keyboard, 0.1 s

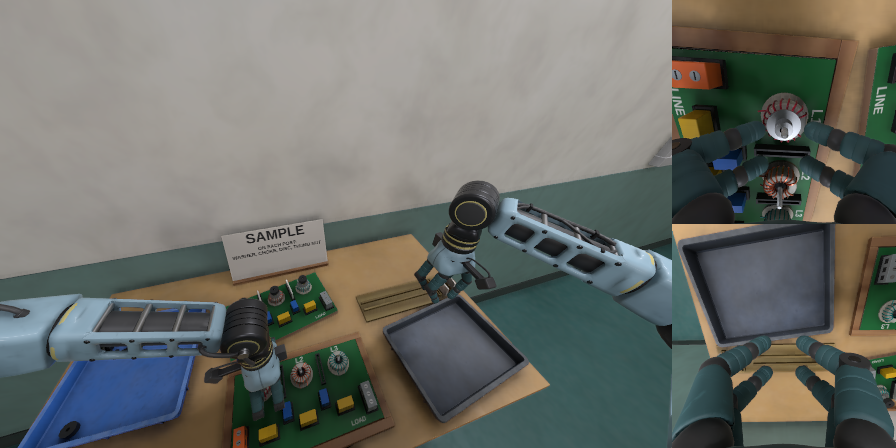R 231 414 324, 0 100 0, -96 0 -28, 24, tips 19 -20 131, 19 20 131, -19 20 131, -19 -21 131. L -144 562 193, 0 100 0, -34 0 94, 32, tips 19 25 109, 19 -23 109, -19 -23 109, -19 23 109. Base. Camera 590, 0 58 81, 100 0 0

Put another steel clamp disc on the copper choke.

L> r9 x1
